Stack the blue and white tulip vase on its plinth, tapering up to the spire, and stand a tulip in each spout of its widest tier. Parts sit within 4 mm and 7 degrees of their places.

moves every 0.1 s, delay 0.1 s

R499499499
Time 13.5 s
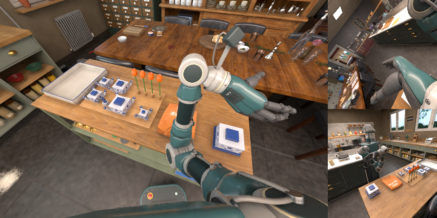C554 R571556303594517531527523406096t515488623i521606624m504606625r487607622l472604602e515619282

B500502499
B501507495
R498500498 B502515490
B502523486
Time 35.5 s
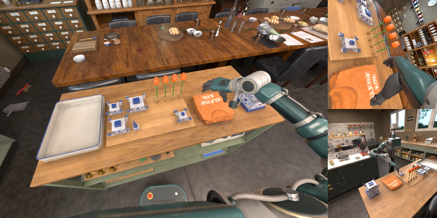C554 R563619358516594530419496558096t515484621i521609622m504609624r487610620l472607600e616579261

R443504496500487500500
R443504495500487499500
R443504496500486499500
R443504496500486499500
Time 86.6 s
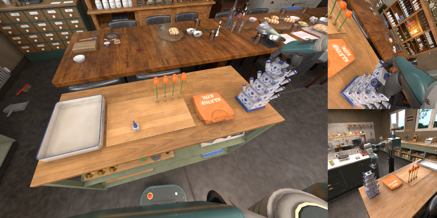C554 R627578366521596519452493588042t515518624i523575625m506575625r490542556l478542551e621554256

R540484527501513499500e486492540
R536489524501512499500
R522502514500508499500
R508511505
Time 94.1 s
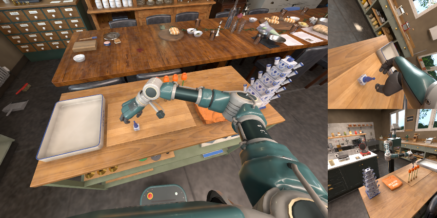C554 R459629327481595523415496447038t515520625i523573626m506573625r490540566l478539559e566583310

R499500499
hold
hold
hold
R500500499
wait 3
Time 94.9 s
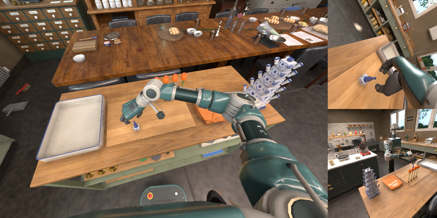C554 R459629327480595523415496447038t515520625i523573626m506573625r490540566l478539559e566583310

R499500498500503500500
R499500498500506500500
R499500498501511500500
R498500498501515500500e504496500
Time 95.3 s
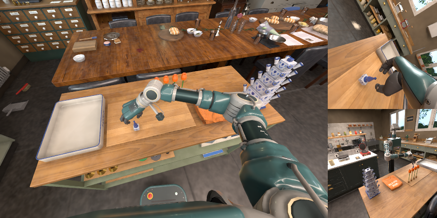C554 R459629326482595525411496454038t515520625i523573626m506573625r490540566l478539559e567583310

R498500498500517500500
R498499499500517500500
R498500498500513500500
R498500498500509500500
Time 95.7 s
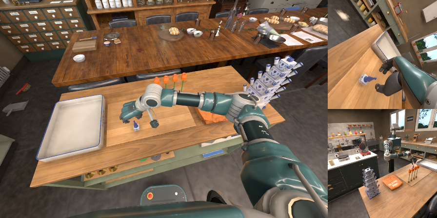C554 R459629326488595528403496475038t515520625i523573626m506573625r490540566l478539559e568583309

hold
R499499499
R499499499501500500500
hold
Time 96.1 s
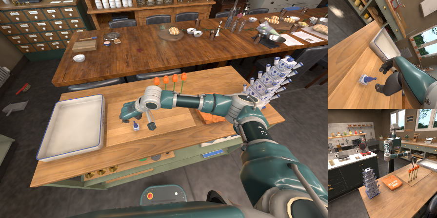C554 R459629326490595529402495479038t515520625i523573626m506573625r490540566l478539559e568584309

hold
R500509499500501500500
R499518499
R499526499500502499500
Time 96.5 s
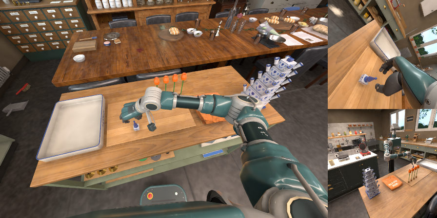C554 R459633326490595529402495480038t515520625i523573626m506573625r490540566l478539559e568586308

R498528499500503499500t500504500i500496500m500498501
R499527498t500506500i500494500m500496501
R499522498500502500500t500506500i500494500m500495500
R499513499t500505500i500494500m500494500
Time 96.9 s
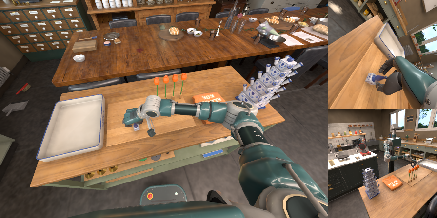C554 R458643326491595529401496483028t515525625i523567626m506569626r490540566l478539559e567591306

Rt500505500i500494500m500494500
Rt500505500i500494500m500494500
Rt500505500i500494500m500494500
Rt500505500i500494500m500494500
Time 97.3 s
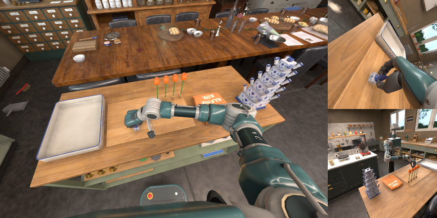C554 R458645326491595529401496484016t515530625i523560626m507562626r490540566l478539559e567592306

Rt500500499i500493499m500499499
Rt500506498i500497499m500497498
Rt501513496i499496498m499494497r500500498l501500498
Rt502519494i498494497m499492497r500500497
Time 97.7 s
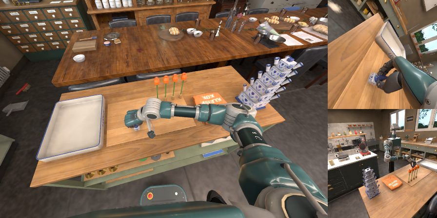C554 R458645326491595529401496484013t515531624i524558626m506561625r490540565l479539559e567592306

Rt501514496i499494498m500494498r500500497l501500497
Rm500493498r500500497
R499498499m500493497r500500497l500500498
R499490499t501513496r500500497l500500498
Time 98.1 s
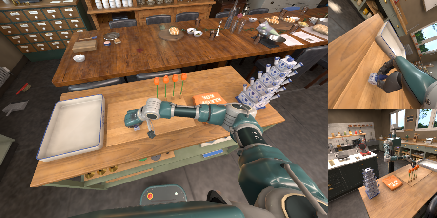C554 R458645326491595529401496484012t515532624i524558626m506561626r490540561l479540556e567592306

R501481499t501514496i498493497r500500497l500500498
R510471501500502500500l500501498
R521466505500505500500t501515496m500493497r500501497l500501498
R535468508500509500500l500501498
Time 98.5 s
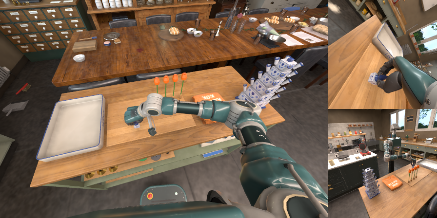C554 R463634327492595529401496487012t515532624i524557625m506560625r490540558l479540553e572587306

R545474511500511500500
R550477512500512500500t501517494i498492497m499492496r499501499l500501499
R550477513500512500500t502518494m499491496
R549477513500512499500r500502499e539478480
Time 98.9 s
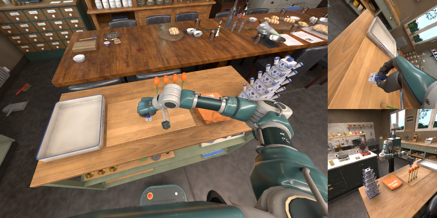C554 R483624333497595530400495504011t515533624i524558625m506561625r490542556l478542551e588580299

R549477513500512499500e537477478
R549477512500512500500e535478475
R550477512500512500500
R550477513500512500500
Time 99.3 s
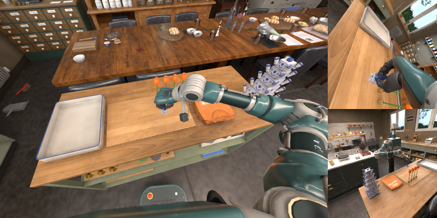C554 R501616338501595530402495518011t516533624i523558625m506560625r490543556l478542551e599573292

R549477513500512499500
R549477513500512499500
R549477512500513500500
R550477512500513500500
